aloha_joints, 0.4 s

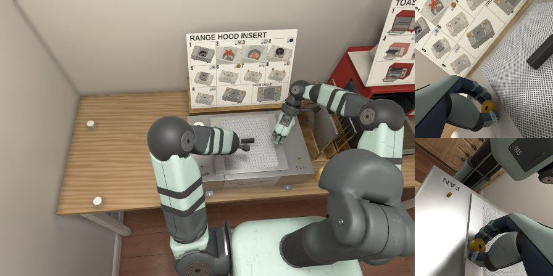R joints 128 9 13 82 -26 -75 -119, 463 -126 143, 1 1 -100, -85 53 0, 18, tips 12 24 105, 20 54 105, 5 56 105, -8 34 53. L joints 146 10 36 129 40 11 17, 458 114 145, -1 0 -100, -100 -6 1, 21, tips 14 -26 105, 20 -59 105, 5 -62 105, -9 -34 56. Torso joints 741. Base. Camera 23 198 975, 48 -5 -87, -8 -100 1
[2.545, 0.174, 0.637, 2.254, 0.706, 0.201, 0.297, 0.27, 0.014, -0.026, 0.105, 0.020, -0.059, 0.105, 0.005, -0.062, 0.105, -0.009, -0.034, 0.056, 2.236, 0.153, 0.229, 1.439, -0.449, -1.306, -2.084, 0.23, 0.012, 0.024, 0.105, 0.020, 0.054, 0.105, 0.005, 0.056, 0.105, -0.008, 0.034, 0.053, 0.741, 0.000, 0.000, 0.000]

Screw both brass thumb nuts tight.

[2.566, 0.402, 0.303, 2.158, 0.020, -0.026, -0.856, 0.02, 0.014, -0.042, 0.099, 0.019, -0.051, 0.103, 0.005, -0.054, 0.103, -0.009, -0.034, 0.052, 2.376, 0.389, 0.275, 1.768, -0.240, -0.760, -1.616, 0.04, 0.015, 0.042, 0.099, 0.018, 0.046, 0.102, 0.005, 0.048, 0.102, -0.008, 0.034, 0.050, 0.742, 0.000, 0.000, 0.000]
